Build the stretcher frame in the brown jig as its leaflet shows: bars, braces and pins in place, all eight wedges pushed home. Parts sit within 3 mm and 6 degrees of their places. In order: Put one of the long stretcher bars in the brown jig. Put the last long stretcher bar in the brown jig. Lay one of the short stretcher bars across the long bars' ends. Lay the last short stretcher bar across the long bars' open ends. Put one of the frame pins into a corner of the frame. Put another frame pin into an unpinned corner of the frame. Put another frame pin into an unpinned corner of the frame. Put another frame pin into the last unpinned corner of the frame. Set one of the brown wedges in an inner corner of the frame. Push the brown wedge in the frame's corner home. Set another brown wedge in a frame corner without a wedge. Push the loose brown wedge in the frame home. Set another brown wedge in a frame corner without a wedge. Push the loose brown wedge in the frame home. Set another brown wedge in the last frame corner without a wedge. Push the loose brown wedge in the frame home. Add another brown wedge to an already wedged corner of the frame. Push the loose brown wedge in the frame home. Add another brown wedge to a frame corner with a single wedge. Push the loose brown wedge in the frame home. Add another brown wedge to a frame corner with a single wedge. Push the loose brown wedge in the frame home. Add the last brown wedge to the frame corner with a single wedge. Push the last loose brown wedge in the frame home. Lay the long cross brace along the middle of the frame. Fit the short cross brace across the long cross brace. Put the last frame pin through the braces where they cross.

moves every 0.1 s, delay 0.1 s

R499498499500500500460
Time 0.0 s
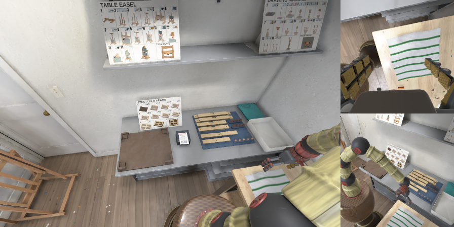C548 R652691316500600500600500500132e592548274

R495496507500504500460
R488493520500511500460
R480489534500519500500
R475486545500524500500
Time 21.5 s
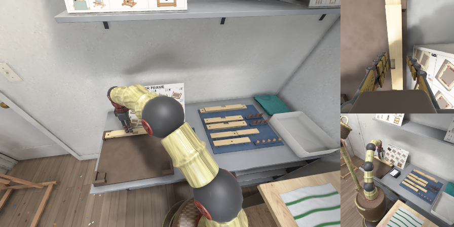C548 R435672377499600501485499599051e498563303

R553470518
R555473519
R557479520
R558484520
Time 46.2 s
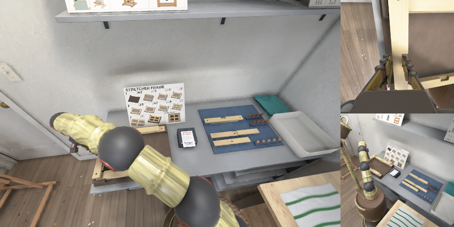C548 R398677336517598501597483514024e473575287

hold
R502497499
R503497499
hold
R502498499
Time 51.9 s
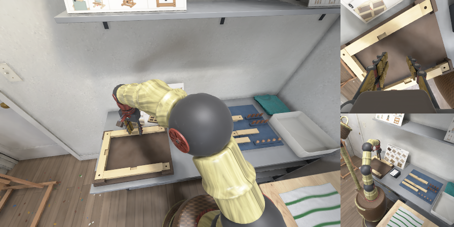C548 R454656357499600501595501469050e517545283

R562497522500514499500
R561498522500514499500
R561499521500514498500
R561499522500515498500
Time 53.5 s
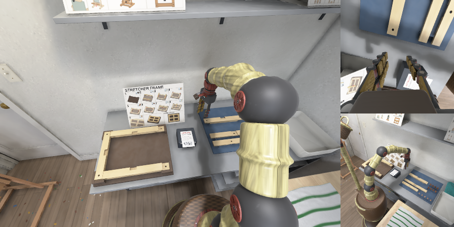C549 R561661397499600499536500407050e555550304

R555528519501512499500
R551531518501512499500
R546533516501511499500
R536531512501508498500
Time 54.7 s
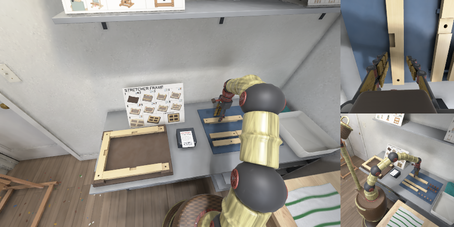C549 R591685408500600500512500401050e568565319

R498498499
hold
R498498499
hold
hold
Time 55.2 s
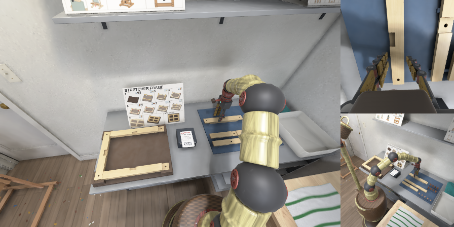C549 R590685408500600500512500401050e568565318

R500508498
R500517498501501500500
R500520499
R500514500
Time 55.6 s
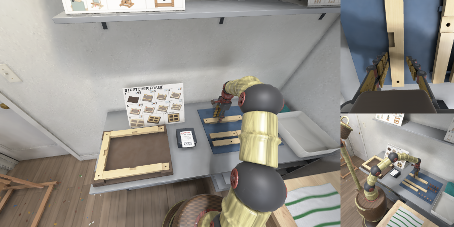C549 R590690408500600500512500401050e568568320

R500507499
hold
hold
hold
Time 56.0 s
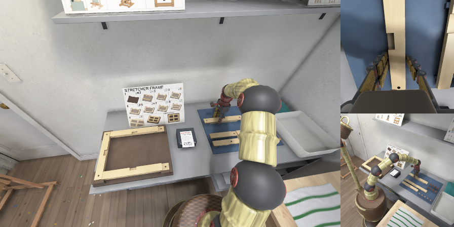C549 R591693408500600500512500401050e568569321

R499499499500500499460
R499499499500500499460
R499499499500500500460
R500498499
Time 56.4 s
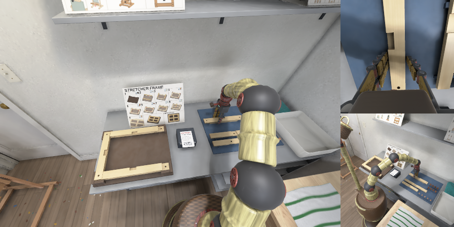C549 R590693408501600500512500401048e568569321

R500498499500500500460
R500498499500500500460
hold
hold
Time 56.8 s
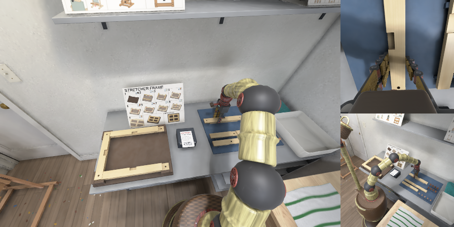C549 R591694408500600500512500401039e568569321

hold
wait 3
R500482499
R500466499
R500455499
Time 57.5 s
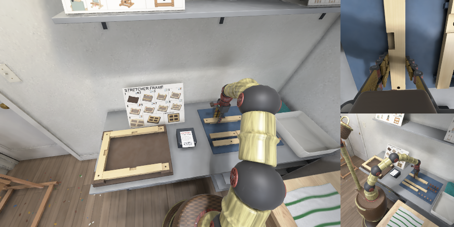C549 R591689407500600500512500401039e568565318

R498455498500499500500
R491458494500496500500
R482465488500492500500
R467478476501485500500
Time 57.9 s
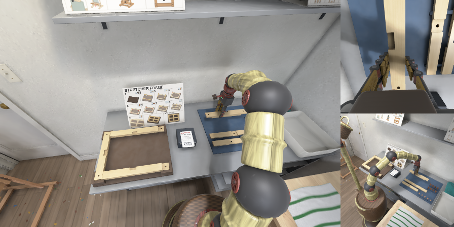C549 R589673406500600501514501401039e566559313

R453491466502479501500
R447497462502476501500
R447497461502476501500
R448497462501476502500
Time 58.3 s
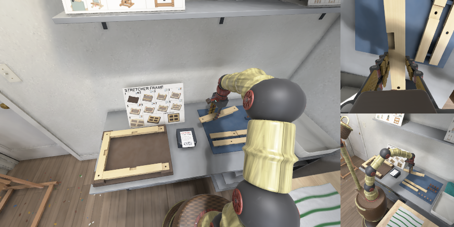C549 R569668392499600504546504411039e555547296

R448497462501476503500
R448498462501476503500
R448498461501476502500
R447498461501476503500
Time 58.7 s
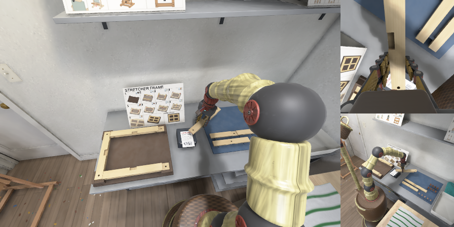C548 R546668376495600506574508434039e548541282

R447497462501475503500
R448497462500475503500
R449497462500476504500
R449498462500476504500
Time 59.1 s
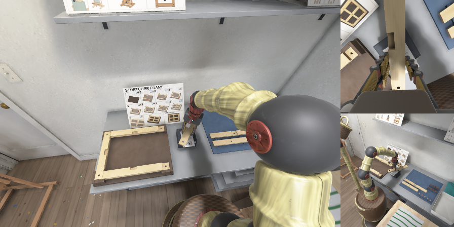C548 R525667362491599505592510461039e544538273

R448498461500476504500
R448497462499476504500
R452499464499477504500
R465511473499483503500
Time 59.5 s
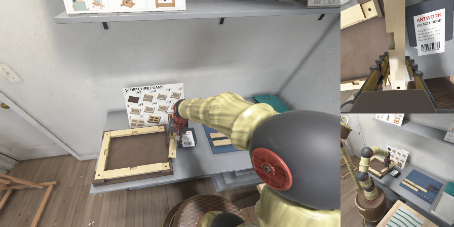C548 R503667345486599501599514496039e541537265

R479522484499490503500
R492526494499496502500
R499522498
R501512499
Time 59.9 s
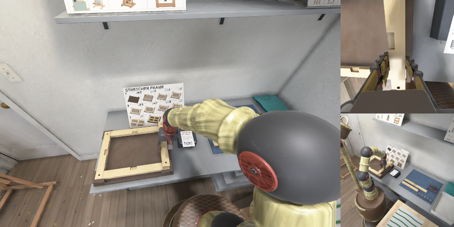C548 R492675337483599497598517514039e538539268

hold
R501498499
hold
hold
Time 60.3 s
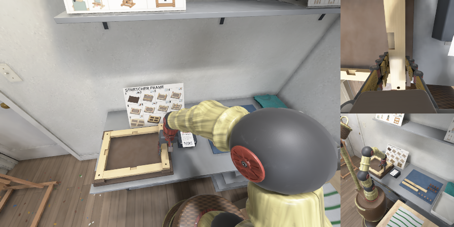C548 R492679337483599497598517513039e537540270

hold
hold
R502498499
hold
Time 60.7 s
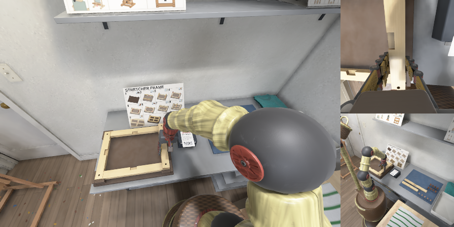C548 R492679337483599497598517513039e537540270

hold
hold
R501502501500499500500
R501506502499499500500
R501507502
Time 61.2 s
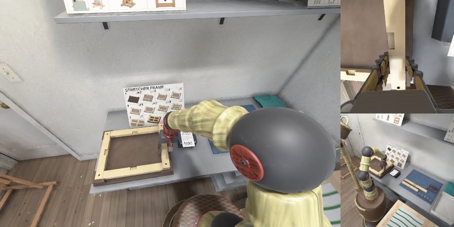C548 R492679338483599497598517514039e537540271

R501505500
R501502500
R501501501
R501501501502500501500
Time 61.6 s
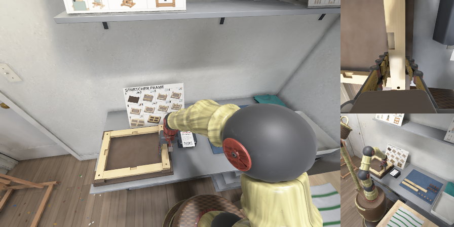C548 R492683338483599496598517514039e535541274

R501502500
R502501498502500500500
R503500498
R502499498502500496500
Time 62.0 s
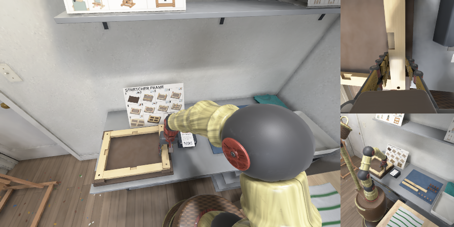C548 R493684339483598498597517514039e536542273

R501499499502500491500
R500500499502499489500
R500501499502499490500
R500502499501500494500
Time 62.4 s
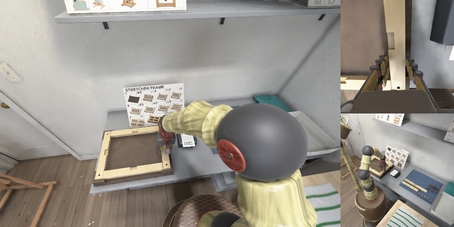C548 R493684339494600500599506515039e533542274

R500503499
R501503499
R501502499
hold
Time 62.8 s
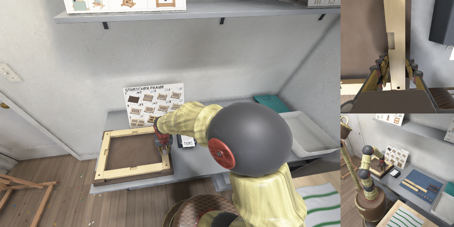C548 R492686338499600501599500515039e531542275

hold
R501498499
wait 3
R501499499500500500510
R501499499500500500509
hold
hold
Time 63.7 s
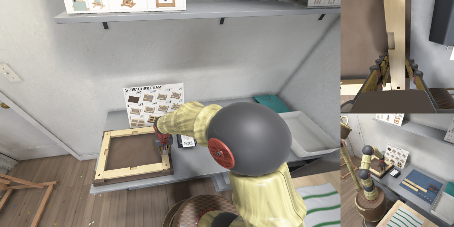C548 R492686339500600501599500515040e530543275

hold
hold
R500495499
R500489499
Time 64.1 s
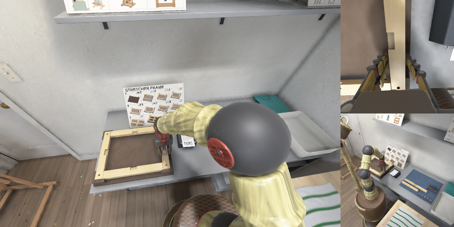C548 R492686338499600501599500515048e530542275

R501484499
R501480499
R501481499
R501489499
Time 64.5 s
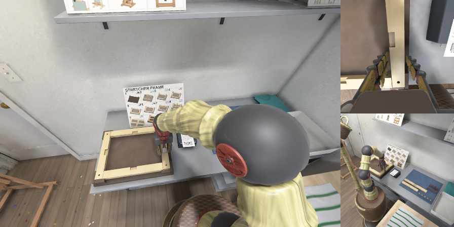C548 R492679338499600501599501515048e533540271

hold
hold
hold
R510486500500500500484
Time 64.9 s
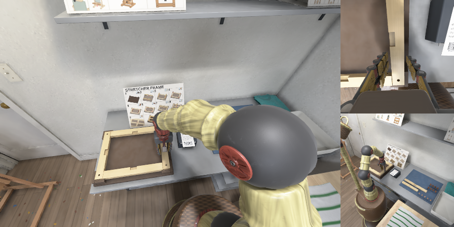C548 R492679338499600501599500515048e533540271

R521473502
R535466504
R547466506
R554469508
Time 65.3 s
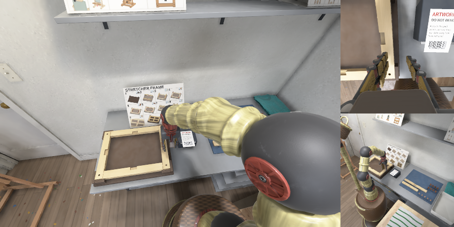C548 R506666340498600501599502515046e541536262

R557475508
R560482507
R561486508
R562490508
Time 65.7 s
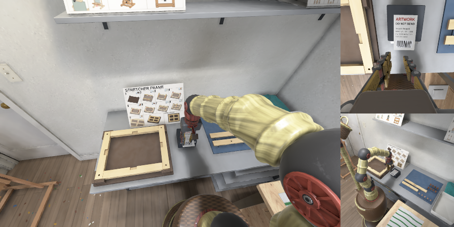C548 R527658344498600501599502515032e546534257

R563493508
R564496508
R564498508
R563499508
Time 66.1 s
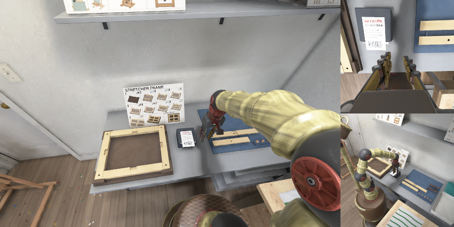C548 R557656348498600501599502515032e550534258

R563499508
R563499508
R563499508499500498500
R563501508
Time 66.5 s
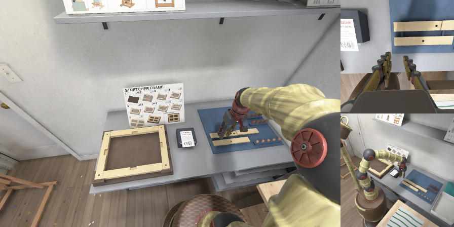C548 R584656352498600500599502515032e556535266

R563503508
R563506508
R562508508
R561512508
